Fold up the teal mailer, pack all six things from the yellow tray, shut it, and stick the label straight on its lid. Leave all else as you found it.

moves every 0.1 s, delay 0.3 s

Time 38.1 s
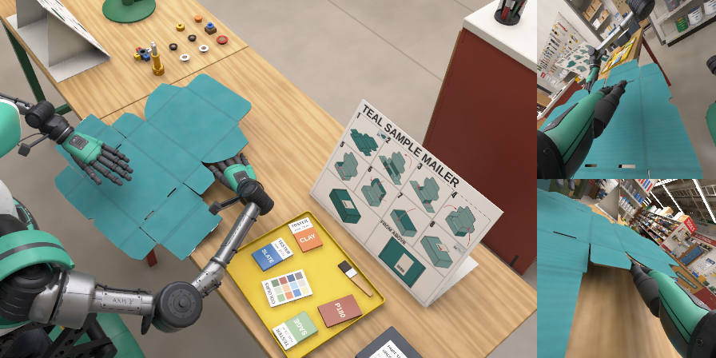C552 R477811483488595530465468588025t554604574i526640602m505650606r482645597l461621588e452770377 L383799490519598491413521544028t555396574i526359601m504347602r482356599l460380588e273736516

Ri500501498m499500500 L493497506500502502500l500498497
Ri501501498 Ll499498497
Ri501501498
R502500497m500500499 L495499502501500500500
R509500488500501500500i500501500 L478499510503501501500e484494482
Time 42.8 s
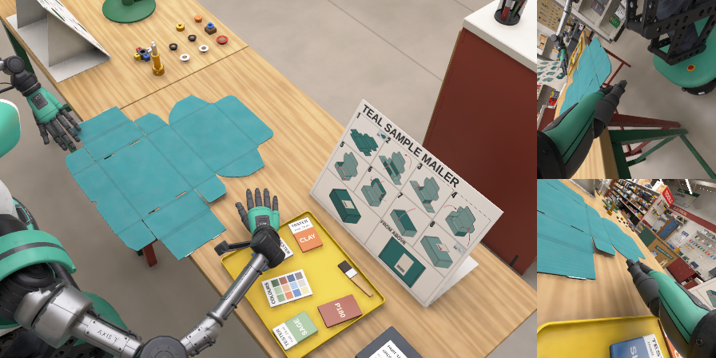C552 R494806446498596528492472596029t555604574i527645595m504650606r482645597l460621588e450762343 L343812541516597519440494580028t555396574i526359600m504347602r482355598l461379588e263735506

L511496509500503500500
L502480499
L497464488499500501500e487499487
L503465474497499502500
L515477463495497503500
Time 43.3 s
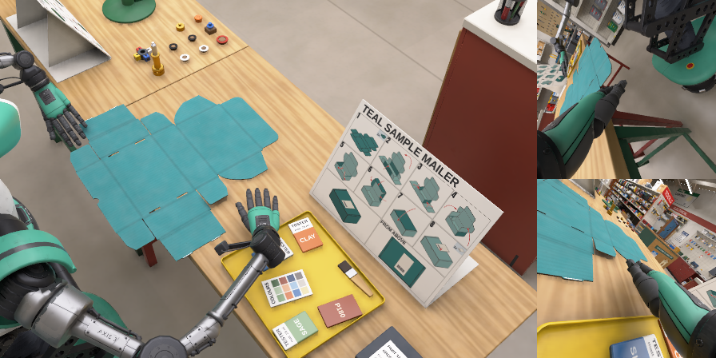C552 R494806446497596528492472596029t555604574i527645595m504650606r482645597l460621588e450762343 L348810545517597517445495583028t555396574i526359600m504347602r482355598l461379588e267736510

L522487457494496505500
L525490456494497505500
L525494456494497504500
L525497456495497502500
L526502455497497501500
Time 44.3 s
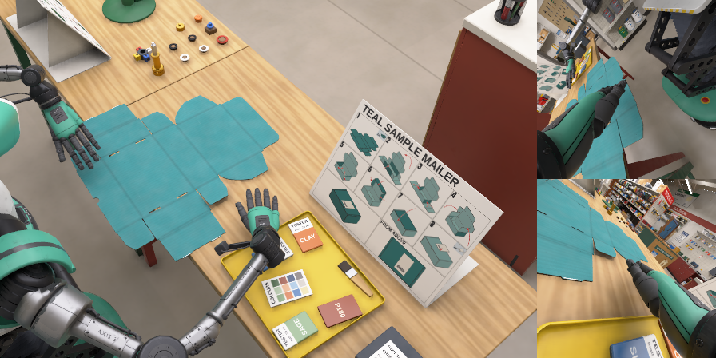C552 R494806446498596528492472596029t555604574i527645595m504650606r482645597l460621588e450762343 L368798504506600506437499578028t555396574i526359600m504347602r482355598l461379588e272737515

hold
hold
hold
hold
R504508512501498500500 L499513500501500498500
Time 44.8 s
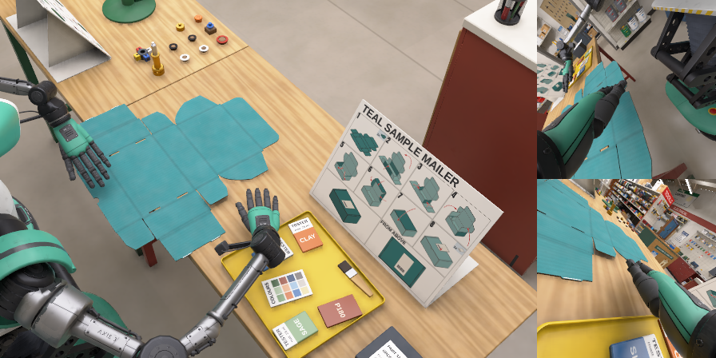C552 R494806446498596528492472596029t555604574i527645595m504650606r482645597l460621588e450762343 L373799495505600504435500576028t555396574i526359600m504347602r483356598l461379588e276738518

R508515525502496500500 L499525500502500497500
R509519532502494500500 L499525501502500498500
R509517529502495500500 L501517501502500498500
R505510518501497500500 L501513500
L500513500501500499500
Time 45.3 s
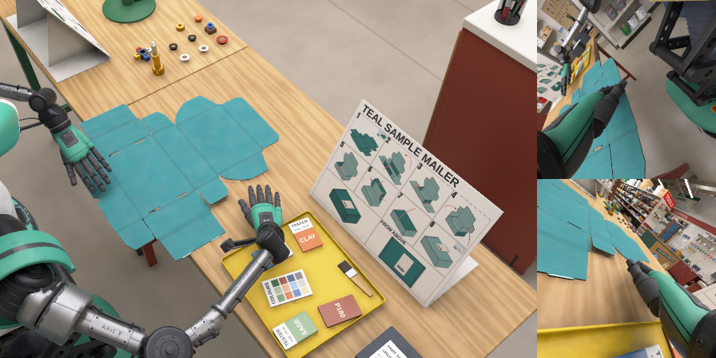C552 R496811454496595530487470595029t555604574i527645595m504650606r482645597l460621588e451767354 L373807495508599506436500576028t555396574i526359600m504347602r483355598l461379588e276738518

L500513500501500499500i501497496
L500512500501500499500
L500508500501500499500
hold
hold
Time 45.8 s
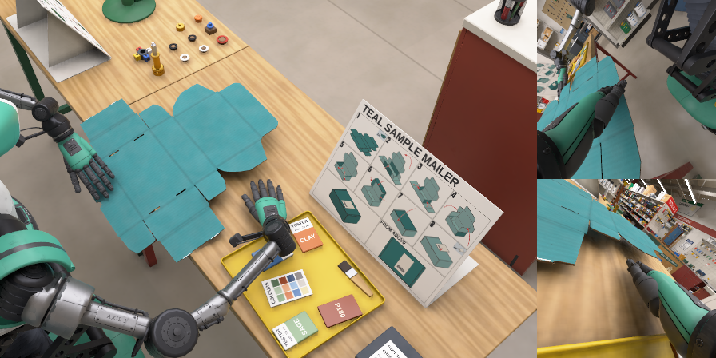C552 R498814459495595530485469594029t555604574i527645595m504650606r482645597l460621588e452769360 L373814495510599508436501576029t555396574i527359600m504346601r483355597l461379588e277739519

Li499500500m501502502
R500500500 Lr499500500
hold
R496500507e502499502 Li500500499
R487500519500498500500e503500508
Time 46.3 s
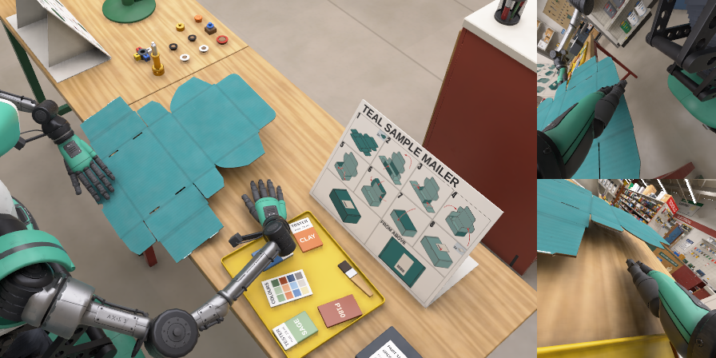C552 R498814459495595530485469594029t555604574i527645595m504650606r482645597l460621588e452769360 L373815495511599508435501576028t555396574i526360601m504346601r483355597l461379588e277739519

R481500529e502502514 Lr500501501
R480499532500498500500e500502518 Li501496495
R480499531500498499500e500502519 Li501494493m501502502
R479500531500497499500e499502520
R479500532501497500500e499502521
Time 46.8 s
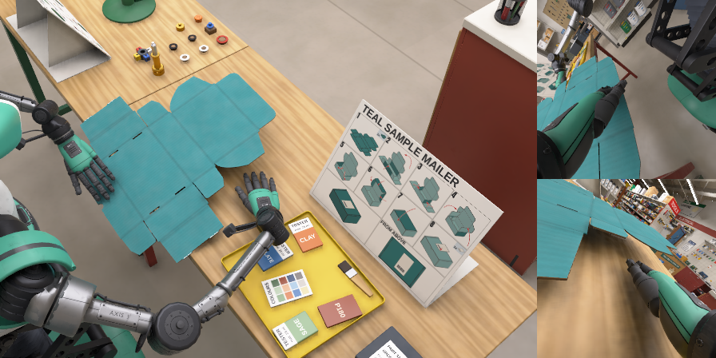C552 R491814469494595530482469594029t555604574i527645595m504650606r482645597l460621588e453769366 L373815495511599508436501576027t555396574i526362604m505346601r482355597l461379588e277740518

R480500532501498500500 Lm500502503
R484500524 L500494501500500502500
R492499511500499500500 L499481501498500505500
R498499502 L500472500495499506500
L500470499494499506500m500499499
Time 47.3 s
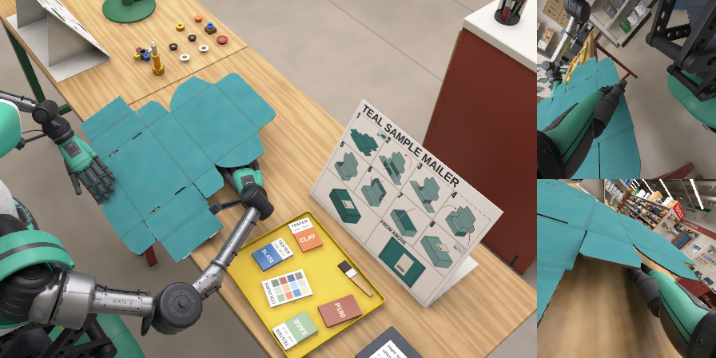C552 R481814485493595530478469593029t555604574i527645595m504650606r482645597l460621588e452770377 L373814496510599508436500577028t555396574i526359600m505347602r482355598l461379588e277740519

L506476499494496504500m500498498r500499500
L515487496494491499500m500498498
L521497494494487495500
L523503493494485494500m500500499r500500499
L523505493495485493500m500499499r500501500
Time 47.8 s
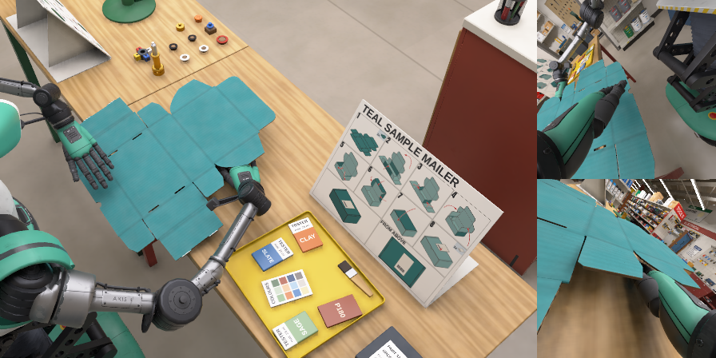C552 R480814486493595530478469593029t555604574i527645595m504650606r482645597l460621588e452770377 L376802495504600498430504572028t555396574i526359600m505347603r482355597l461379588e278739519

L523505493495485492500m500500499
L523505492495485492500
L523505492495484492500
L523512492494486492500
L523522494493488492500
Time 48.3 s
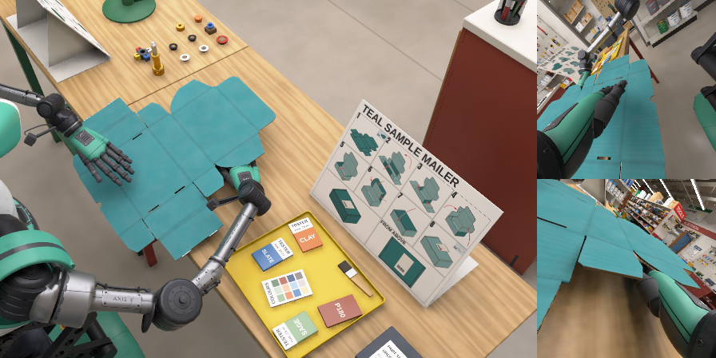C552 R480814486493595530478469593029t555604574i527645595m504650606r482645597l460621588e452770377 L389804491517598491415519549028t555396574i526359600m505347602r482356598l461379588e281741521

L518528495494492494500e518512508
L508526497
L502522499
L499522499r500500501
Ri500499500 L498520499m500501502r501501502l500499498
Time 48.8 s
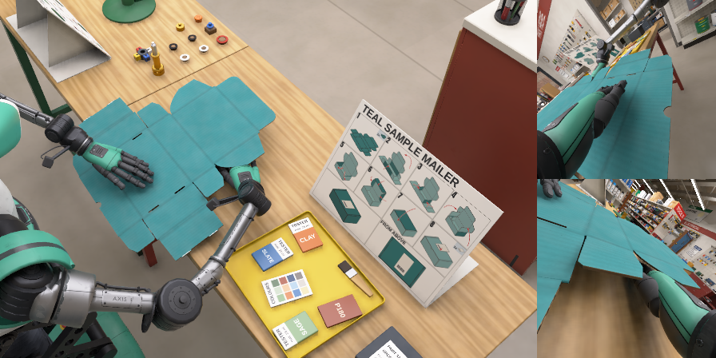C552 R481814486493595530478469593029t555604574i527645595m504650606r482645597l460621588e452770377 L399814488530594486411533531028t555396574i526359600m505347602r482355597l461379587e289747525

Ri500499501 L498515499500500503500i500499498m500501502r501502503l500499499
L498512500l500500499
Ri499499501 Li501504504m500504505r502504505l500501500
Li501502501r502505506
L497510500501500507500i501504504m500505506r502506507
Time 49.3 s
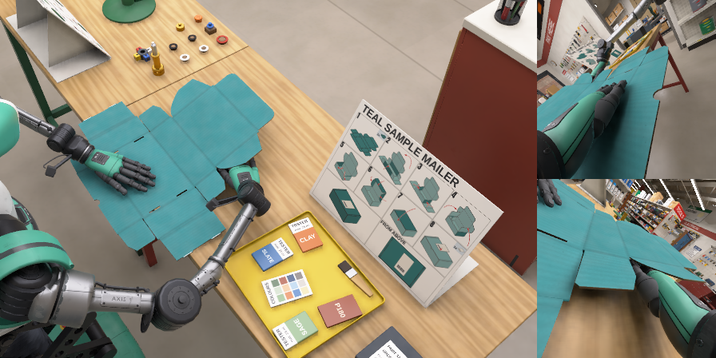C552 R480814486493595530478469592028t555604574i527644596m504650606r482645597l460621588e452770377 L400819488535593486412537530032t555396574i526355595m504343597r481351593l460375583e290749525

Ri500499500 L496512501502500509500i501502500m500506507r502506508l500502501
L494514501502500510500i501505503m500507508r502507508l500501500
Ri500499501 L493516502502500510500i501504502r502508509
R499497507503497501500i500499501 L493515502502501510500i501504503r502510511l500502500
R495493518508492503500 Ll501504504
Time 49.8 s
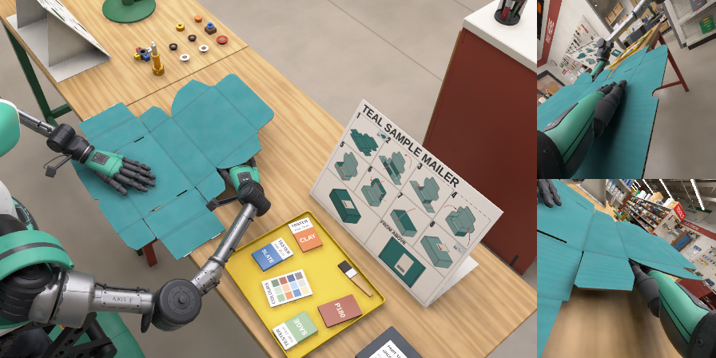C552 R480814486493595530478469593027t555604574i526642598m504650606r482645597l460621588e452770377 L399819488533593487412536530033t555396574i527354593m504342596r482351592l460375582e290749525

R489485522510488503500 Li501505506r502512514l500504504
R483474517508486503500t500501499i501502499 Lt501500500i500505507m500510512r503513515
R480471509504486502500 Li500506508m500511513r503514515l500503504
R481478501501488501500t501501498i500502498 L496514500m500512514r502512514l500503504
R483484497500488500500 Lt501501501i500507508m500513515r503513514l499503504
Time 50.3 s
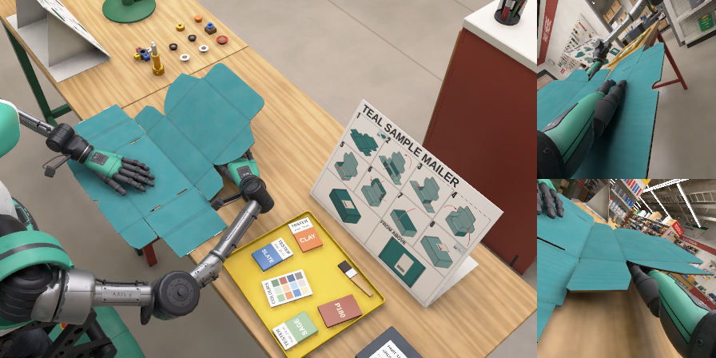C552 R476809493484590540466457584027t554604576i526641598m504650606r482645597l460621588e450772385 L399820488533594487411535531033t555396574i527353591m504341595r482351592l460376582e289749525

R483486496500488500500l500499501 Li500507508m500514515r503514514l499503504
R480488494499487500500t503500498l500502497 Lt500501501i500507509m501515516r503515515
R476491489497485499500t503500498 L495516500501500510500m501516517r503515515
R473495485496486498500e505496492 Li500507509m501517517l499501502
R472501481496489497500t505499499e505499483 L495516501i500506507m501517517r503515515
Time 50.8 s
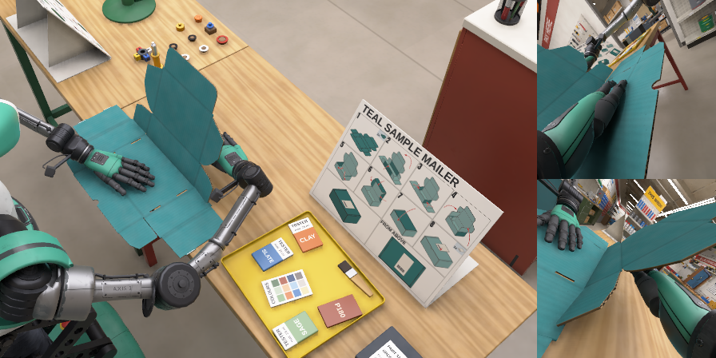C552 R466799491475590536448457573027t552605575i526643596m504650606r482645597l461619590e451769388 L399819488533593487412536531032t556396575i527355593m504343598r482353594l460377584e289749525

R473507480497493497500 Lt500499500i500507508l500502503
R474512480497497497500 Li499508509m501518518r503516516l500503503
R476518481497500497500t506498500 Lm501519518
R480524483498503498500t506497501 Lt500500499i499508509r503516516
R487520488t506497501 Lm501519517r503516515
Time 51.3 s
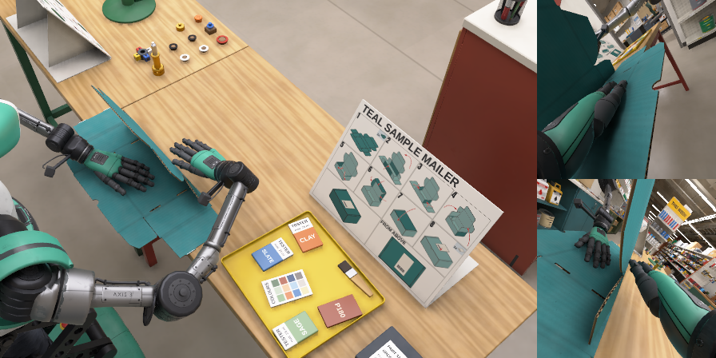C552 R451800481474593526434464566025t551606573i526643596m504650606r482645597l461621588e452770379 L399819488534593487412536530032t556396575i527355595m504345599r482354596l460378586e289749525

R493513495500501500500t507496502 Lm501519517
Rt512494503 Li499508508m501519517r503515514l500501501
Lt500500501l500500501
R502499504t514492504 Lr504515514
R510488509501500498500t515492505 Lm501519517
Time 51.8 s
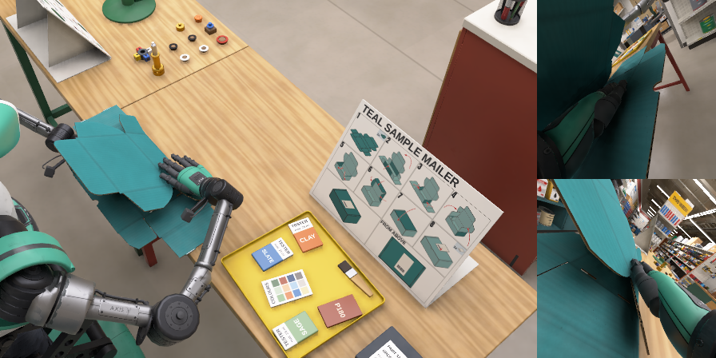C552 R445806476475593526438464569024t548608570i526643596m504650606r482645597l461621588e451773370 L399819488535593487412537530030t556396574i527356597m504346601r482355598l460379587e289749525

R520480516501502498500t515491505 Lr504515513
R530480522501502498500t512492505e506485525 Ll501500500
R535486524501505498500t505496503
R537496521500509499500t502498502 Lm501520517
R536504514500513499500t499501500 Ll500500499
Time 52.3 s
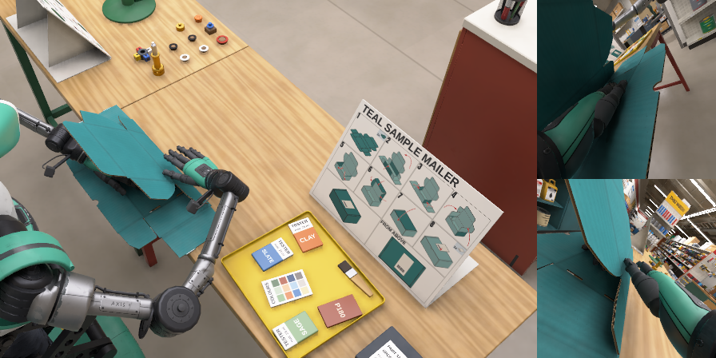C552 R453800482475593527439464570032t563600576i526643596m504650606r482645597l461621588e452770377 L399819488535593487412537530030t556396575i527357597m504346601r482355598l460378587e289749525

R535511507500516499500t502499499 Li498507508m501520518
R531514497500516499500t501500498
R526512487500513499500t493505498l500499501 Ll500499499
R522510481499510499500t494504498l499502497 Li498507507r503515514
R520510479499509499500t495504498e502499476 Li498506506m501521518
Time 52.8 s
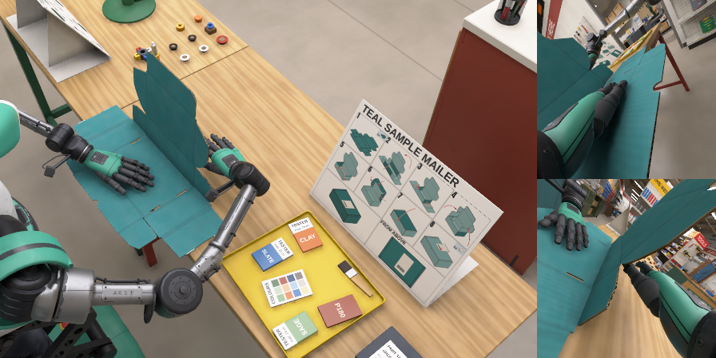C552 R471802487483593531456464582034t565598577i526643596m504650606r482645597l461621588e453768381 L399819488535593487412537530030t556396575i527356597m504346601r482355597l460378586e289749525

R516507484499507500500t495503499
R508504492500504500500 Li498507507
Lm501521518
hold
Rt501500500
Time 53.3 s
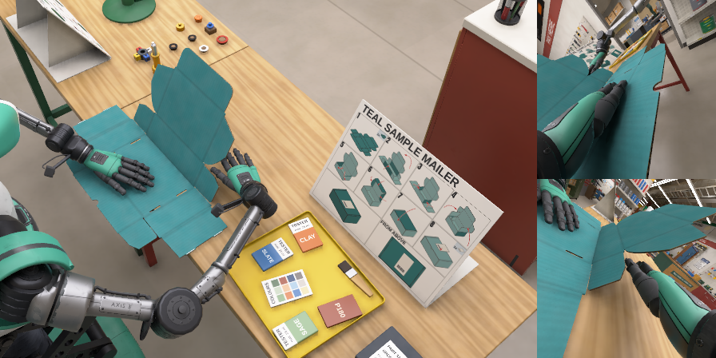C552 R479805478488594533468465588028t557604574i526643596m504650606r482645597l460621588e453769371 L399819488535593487412537530030t556396575i527356597m504346601r482355597l460377585e289749525

Rl500502497
hold
R502502502 Lm501522519
Rt499500500
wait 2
R508497480498500500500
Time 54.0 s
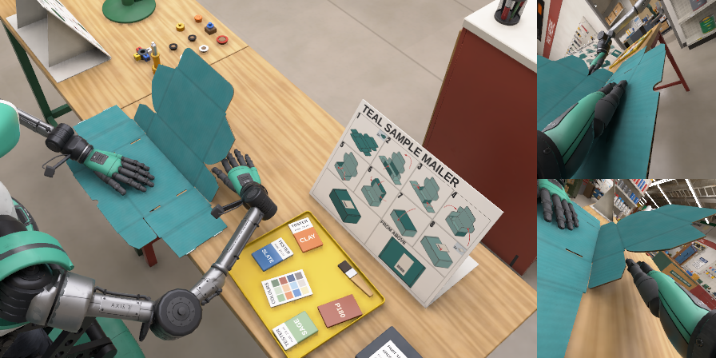C552 R480806478489594533468465588028t557604574i526643596m504650606r482645597l461620588e453769371 L399818488535593487412537530030t556396575i527357597m504346601r482355597l460377585e289749525

R516495458496500499500
R518494448495500498500 Lr504514514
R512497449494502498500
R499504456492507498500 Lm502523519
R484511466490512498500e493485455 Li498507508r504515514
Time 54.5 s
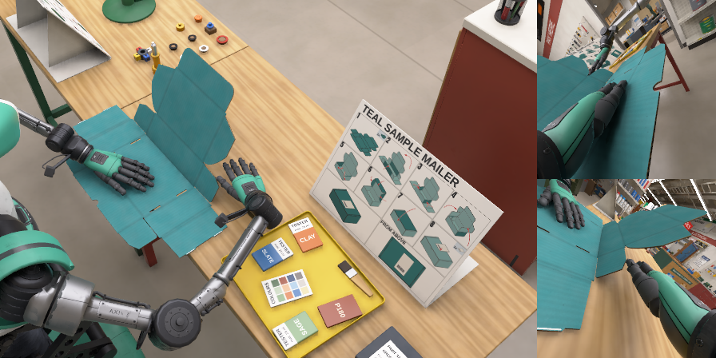C552 R484804464490595529467470590028t556604574i526643596m504650606r482645597l461620588e453767361 L399818488535593487412537530030t556396575i527357597m504346601r482355598l460377585e289749525

R472515487492511499500e494488469 Lr504516514
R467515505496508500500
R472508507498505500500 Li499506506r504515513
R479499499i501500501 Li498507507r504514512
R480493492 L494519501i498507507
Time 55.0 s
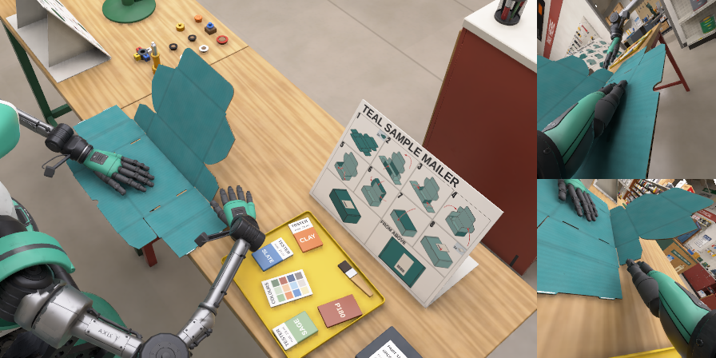C552 R475809450497598518482482597028t556604574i526643597m504650606r482645597l461620588e450762343 L399818488535593487412537530030t556396575i527357597m504347602r482356598l460377585e289749525

R477490489 Li498507506
R474489493i501498502 Lr504513512
R470491498500499501500i501497503 Li498506506
R466495499i501498502
R464499499i502501498 Lm501523519
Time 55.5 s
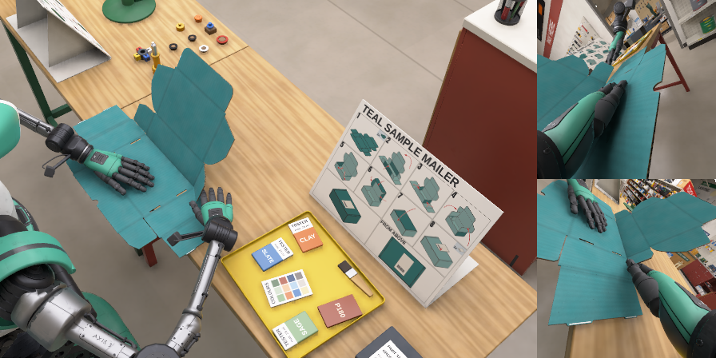C552 R462805447498599517484483597028t556604574i526643598m504650606r482645597l461621588e448758336 L399818488535593487412537530030t556396575i527357597m504347602r482356598l460377585e289749525

R470499506 Li498507507
R479499515
R487502520i502503496
R492505521i500502498m501503495 Li498507507m502523520
R496506520i499501499m502504495
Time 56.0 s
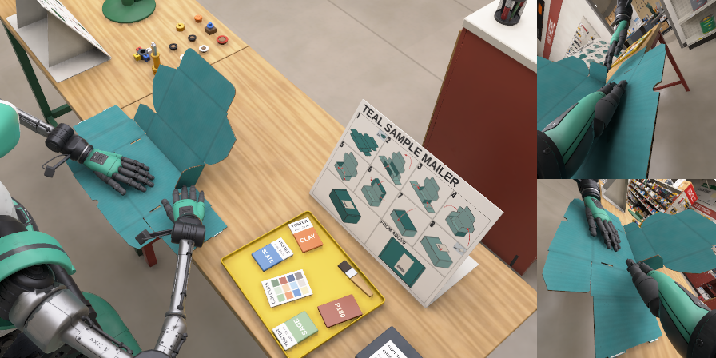C552 R446803449497598517484483597027t556604574i527642598m503650606r482645597l461621588e447758335 L399818488535593487412537530030t556396575i527357597m504346602r482356598l460377585e289749525

R498506518m502504494 Li498507508r504513512
R499504512m501504494
R501501503m501504494 Li498507507
R503497489m500504493 Li498507507
R506494477m500504493l500499501 Lm502523519r504512512
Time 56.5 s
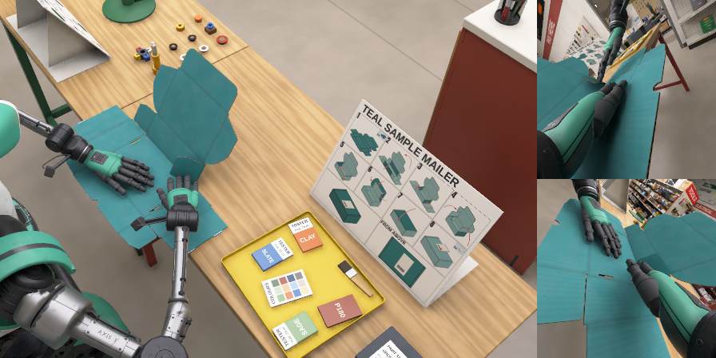C552 R443806458497598517484482597029t556604574i527644596m505651605r482645597l461621588e450763343 L399818488535593487412537530030t556396575i527357597m504346602r482355598l460377585e289749525

R513494470m500503493l499502497
R519497471
R514499482m499500499 Lm502524519
Rm499499502
Rm499500502
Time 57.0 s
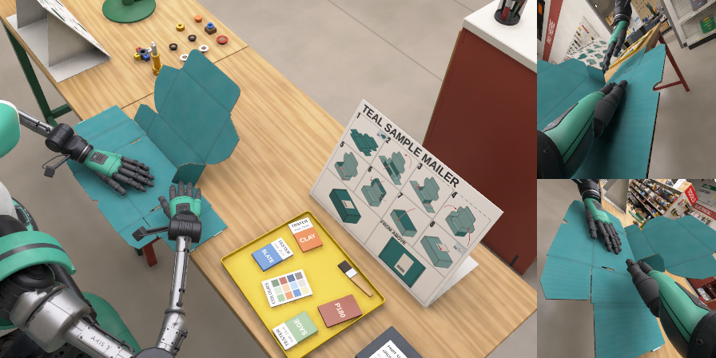C552 R448803446497598518484482597030t556604574i527644596m505654600r482645597l461620589e446756332 L399818488535593487412537530030t556396575i527357597m504346602r482355598l460377585e289749525

Rm500499502l500502497
Li498506507m501524520
R501500498 L494515501r503513512
R502498484 L494499500502499510500
R504495470501499500500 L494480499503498508500i499505506
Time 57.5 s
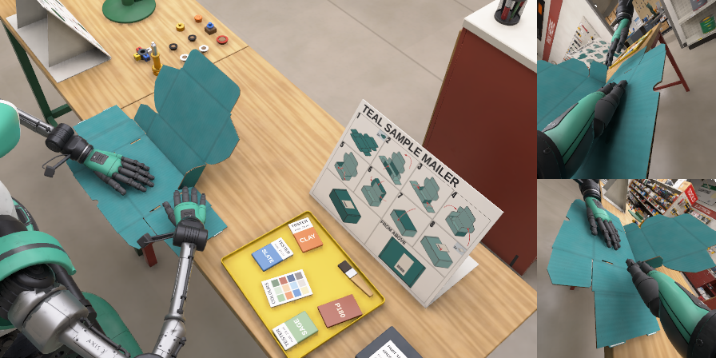C552 R449803445497598517483482597030t556604574i527644596m504654601r482645597l461620588e446755331 L399818488535593487412537530030t556396575i527357597m504346601r482355598l460377585e289749525

R509487468504495501500 L498466502504500507500i499505505
R512481474506492502500 L504460507505505507500i501498498m500517511r500498499
R510486486505494502500 L509462511505510507500i501497496m500495497r498491491
L513467515504514507500m499484488r497489489
L515469516503516507500i501496496m499480485r498493492
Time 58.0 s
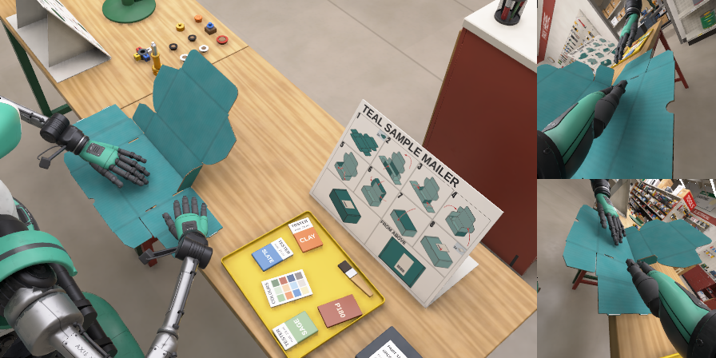C552 R452798432495597522477478595030t556604574i527644596m504654601r482645597l461620588e439745321 L398805489528596491410530532015t556396575i525363604m505370621r485367609l460377585e286744524

L514469516503516507500i501497496m499487489r499496496e528495511
R500500500 L514470516504515507500m500491491e530493511
L514470516504515506500m500495494
L514470516503515506500
L513472515503514506500
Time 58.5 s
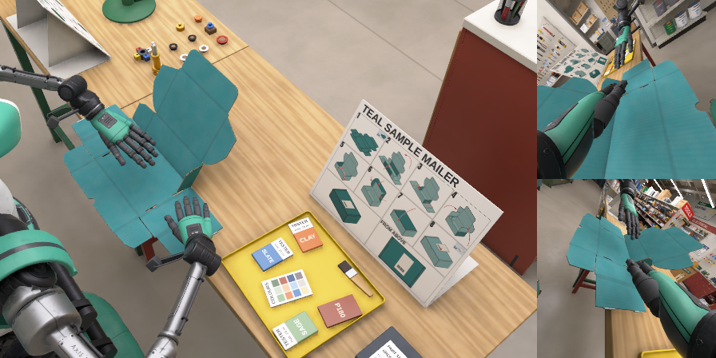C552 R453797432494597524476476594030t556604574i527644596m504654601r482645597l461620588e439743320 L405788498514599492420516557028t556396575i527357597m504350606r483356598l460377585e298742529

L508483509502508504500
L503494503501503502500
hold
hold
hold
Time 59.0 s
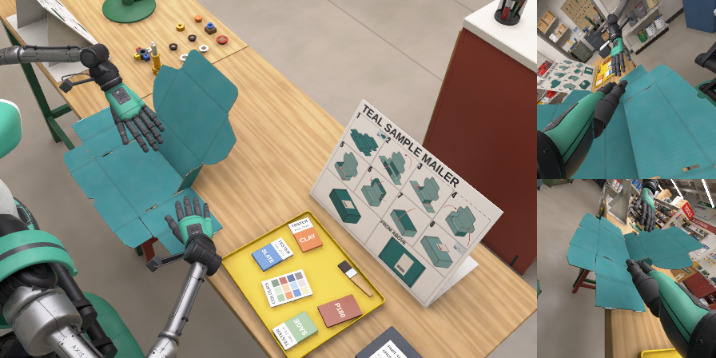C552 R453797432494597523476476594030t556604574i527644596m504654601r482645597l461621588e439744320 L410777504505600495431507572030t556396575i527357596m505347602r483355598l460377585e311740531

hold
R500500499
R499500499 L499501500
hold
hold
hold
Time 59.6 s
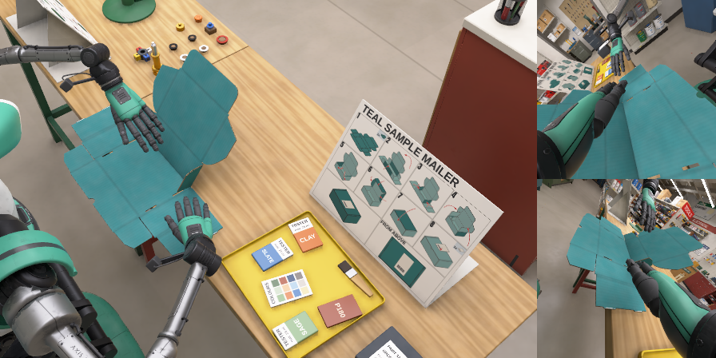C552 R453797431494597523476476594030t556604574i527644596m504654601r482645597l461621588e439743320 L410777504505600495431507572030t556396575i527357596m505347602r483355598l460377585e311740531

B497502500
B490507500
B480514500
R496497499500500499500l500499501 B470521499
Rl499502497 B463526499
B458529499
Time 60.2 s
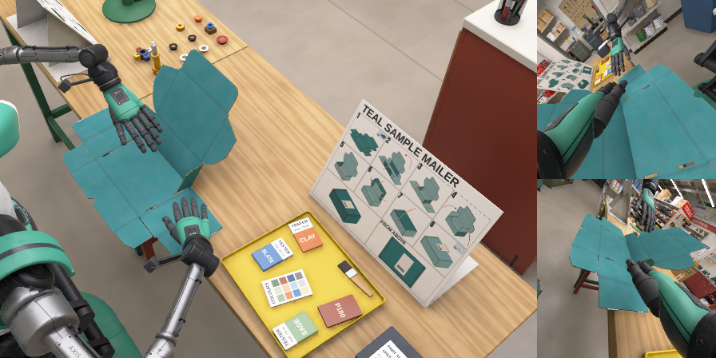C552 R449797431493597523476476594030t556604574i527644596m504654601r482645597l461621588e434743320 L406778503504600495431507572030t556396575i527357596m505347602r483355598l460377585e306740531

B456530499
B458530499
B463527500
Rl500502497 B469522500
B478515499
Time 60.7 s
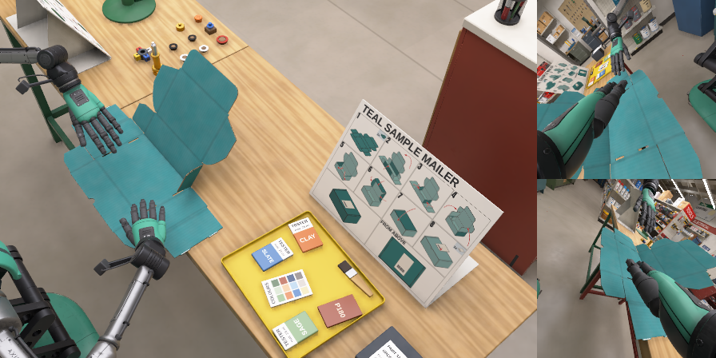C552 R421796429494597523476476594030t556604574i527644596m504654601r482645597l460621588e407743318 L378777502505600495432507573030t556396575i527357596m505347602r483355598l460377585e280740530

B489508499
hold
hold
hold
hold
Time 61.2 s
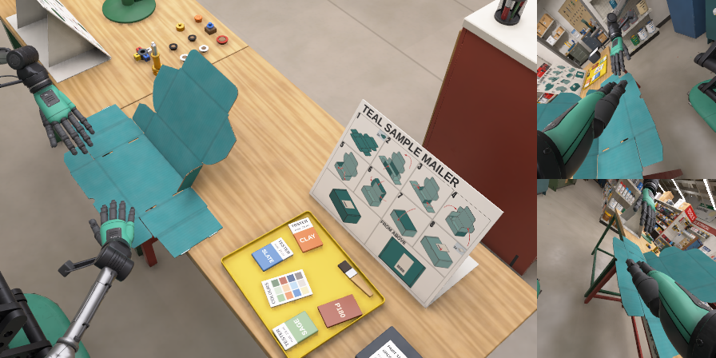C552 R409796429494597523476476594030t556604574i527644596m504654601r482645597l461620588e395743317 L366777501505600495432507573030t556396575i527357596m505347602r483355598l460377585e268740530

hold
hold
hold
hold
hold
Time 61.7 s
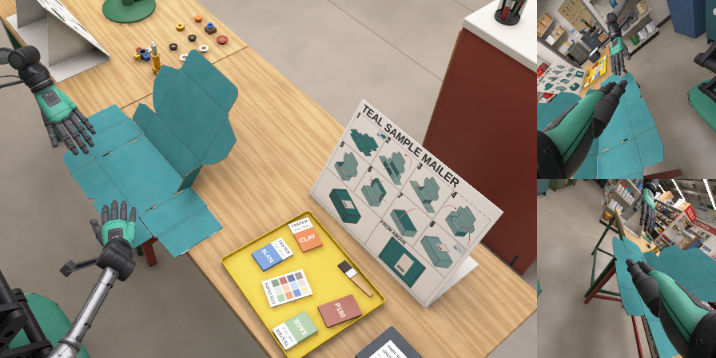C552 R409797429494597523476476594030t556604574i527644596m504654601r482645597l461620588e395743317 L367777501505600495432507573030t556396575i527357596m505347602r483355598l460377585e268740530

hold
Lt504502501i499502503m500500501
Lt519521513i498510512m500507508r500502503
Lt520550531i496519518m499522516r502511511l502504505
Lt497578545i495528522m499530519r504525519l506510511
Lt454592539i496527517m500538516r504527518l509513513
Lt442572520i498518509m500527508r503525513l509513511
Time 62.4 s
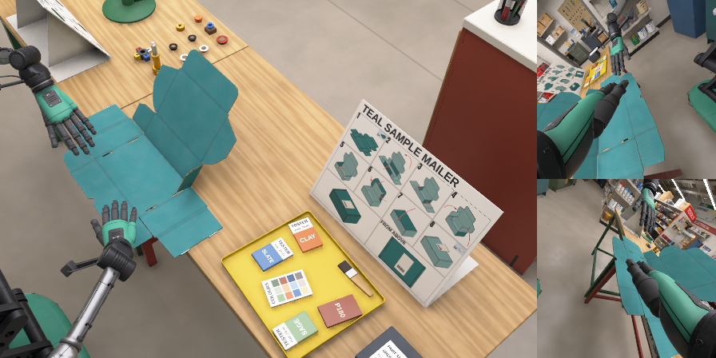C552 R410797429494597523476476594030t556604574i527644596m504654601r482645597l461621588e395743317 L367777501505600495432507573035t567405580i526361603m505350606r483356599l460377585e268740530

Lt459540505i499509504r501516506l505507506
Lt484519497r501509503l503505504
Lt492507498l502503502
hold
R488506499502497501500 L513499500500501500500
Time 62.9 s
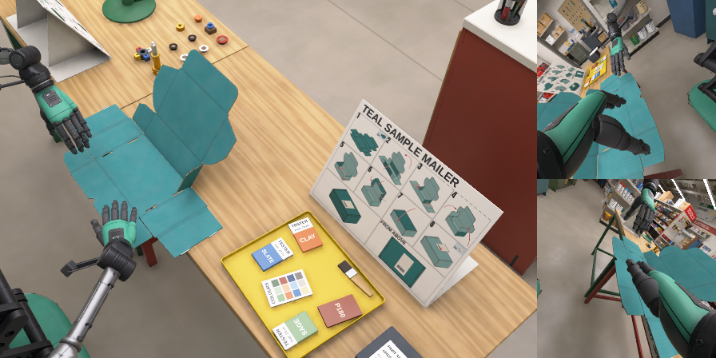C552 R410797429494597523476476594030t556604574i527644596m504654601r482645597l461621588e395743317 L367777501505600495432507573096t522507625i521395624m504393625r487391621l470392600e268740530

R471515497505491502500 L533497500501502501500t498500500
R460522496507488503500 L546496500502503502500
R457524496507487503500 L550496500502503501500
R461528499507489503500 L550496501502503501500
R467534505506493502500 L549496501502503501500e552493487
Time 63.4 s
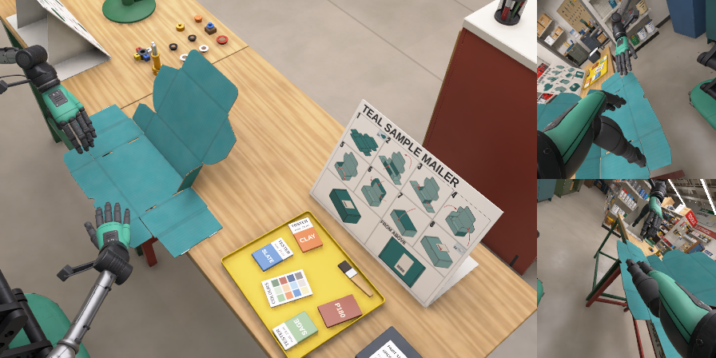C552 R401801428490596527469471590030t556604574i527644596m504654601r482645597l461621588e394743316 L376776502503600495433506574096t515512623i521394624m504393625r488393622l472395602e282740530

R475540511505498502500l500499501 L548499501502503500500
R483543516504501502500l499502497 L547505501503503500500
R495534524503505502500 L536519501
R508518535501510501500 L520536502
R511505531500510500500 L508546504e507518495
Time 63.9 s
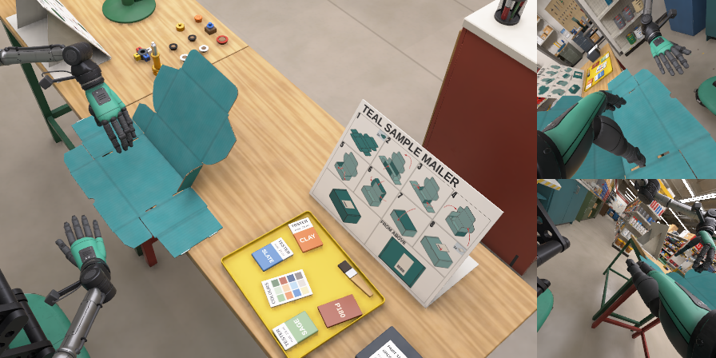C552 R384819431482592536459460582030t556604574i527644596m504654601r482645597l461620589e395755320 L402775502500600498438502578096t515512623i521394624m504393625r488393622l472395602e310739522

R505499516 L503549504e503518496
L502539502
Rl500502497 L500525499
L500515499500500500500
L500513500
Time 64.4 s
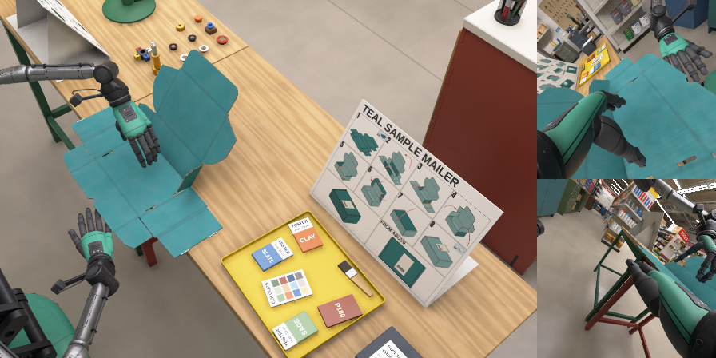C552 R386826444485591539469458585030t556604574i527644596m504654601r482645597l460621588e397764327 L410796504500600500439500579096t515512623i521394624m504393625r488393622l472395602e316747517

L500510500
hold
R501500500
Lm500500501
hold
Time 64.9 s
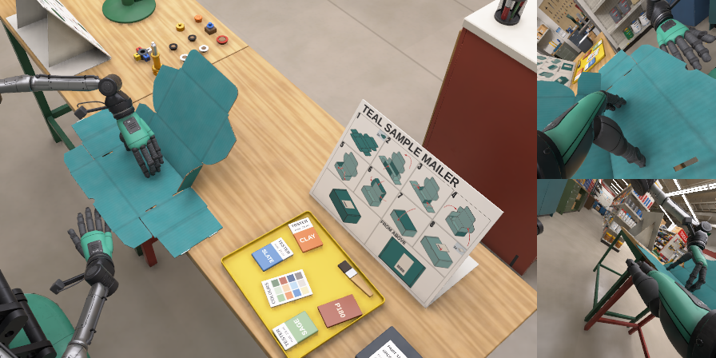C552 R386826444485591539469458585030t556604574i527644596m504654601r482645597l461620588e397763327 L410802504501600499439501579096t515512623i521394624m504393624r488393622l472395602e316750517

hold
Lm500500502
R502500500
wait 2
R500498500 Lm499500501
R500490500
R500481500
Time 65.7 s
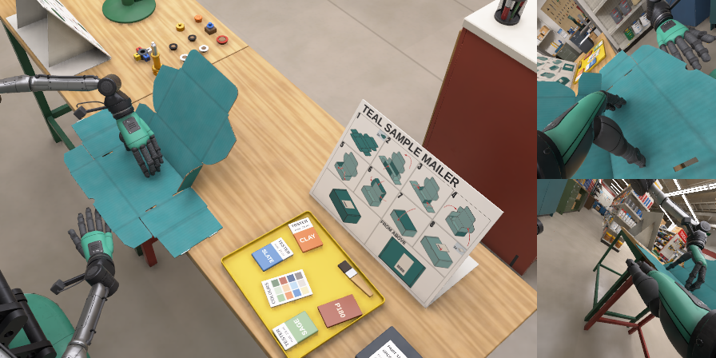C552 R386826443485591539469458585030t556604574i527644596m504654601r482645597l461620588e397763327 L410802504502600499439502579096t515513623i521394624m504394626r488393622l472395602e316750517

R502474501499500499500l499503496 Lm499500500
R504469502498500499500
R510468505497499499500l499503495
R515469508496498498500l499504494e508490505 Lt501498501m499499501
R521473512495497498500l499504494e511495513
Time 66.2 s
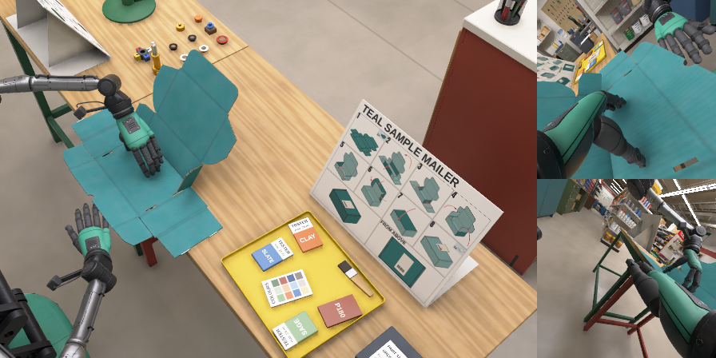C552 R386818443486591538469459586030t556604574i527644596m504654601r482645597l461620589e398758325 L411802503502600499439502579096t515513623i521394624m504394625r488393622l472395602e316750517

R525478515494495498500l498504493e513500519 Lm500499501
R528483517494496497500l497504493
R529489518494497497500l496504492
R527498519496499498500l495504491 Lm502500501
R525505518497500499500l495504491
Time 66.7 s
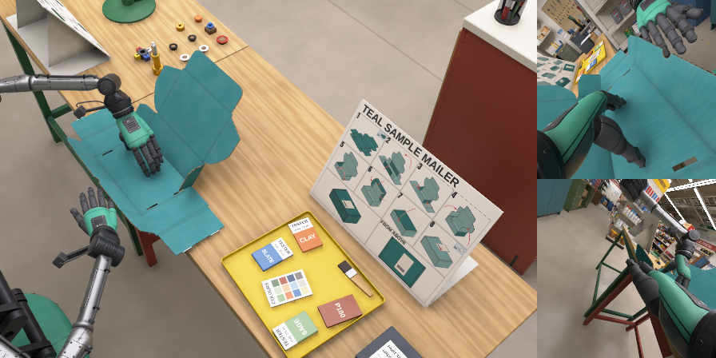C552 R395804447487595529463468587030t556604574i527644596m504654601r482645597l463620589e404756333 L411801504502600499438502579096t515512623i521394624m503393625r488393622l472395602e316750517

R521513516l494504492
R518517514l494502497 Lt502500500m502502501
R514519511499501500500 Lm503503501
R511519507498501499500l495499502
R506513504l496498503
